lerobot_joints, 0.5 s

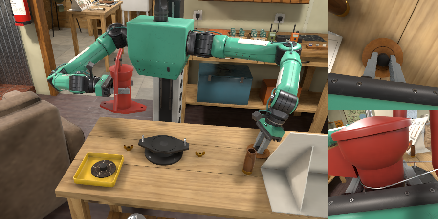R joints 59 32 -54 99 -43 51 -63, 561 27 206, -19 98 0, 98 19 -1, 68. L joints 112 79 -121 88 -72 73 120, 553 564 22, 11 -23 -97, -91 -42 0, 24. Torso joints 520. Base. Camera 1452 444 677, -83 -25 -51, -29 96 1
{"right_j1.pos": 58.8, "right_j2.pos": 32.2, "right_j3.pos": -53.7, "right_j4.pos": 98.7, "right_j5.pos": -42.6, "right_j6.pos": 50.7, "right_j7.pos": -63.1, "right_grip.pos": 62, "left_j1.pos": 112.2, "left_j2.pos": 79.0, "left_j3.pos": -121.3, "left_j4.pos": 88.2, "left_j5.pos": -72.5, "left_j6.pos": 72.7, "left_j7.pos": 119.6, "left_grip.pos": 22, "t1.pos": 520.3, "forward.pos": 0.0, "left.pos": 0.0, "turn_left.pos": 0.0}

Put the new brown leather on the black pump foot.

{"right_j1.pos": 59.3, "right_j2.pos": 32.4, "right_j3.pos": -53.8, "right_j4.pos": 99.0, "right_j5.pos": -42.7, "right_j6.pos": 50.6, "right_j7.pos": -62.7, "right_grip.pos": 52, "left_j1.pos": 117.7, "left_j2.pos": 78.3, "left_j3.pos": -115.5, "left_j4.pos": 89.4, "left_j5.pos": -72.3, "left_j6.pos": 83.1, "left_j7.pos": 123.7, "left_grip.pos": 0, "t1.pos": 521.2, "forward.pos": 0.0, "left.pos": 0.0, "turn_left.pos": 0.0}
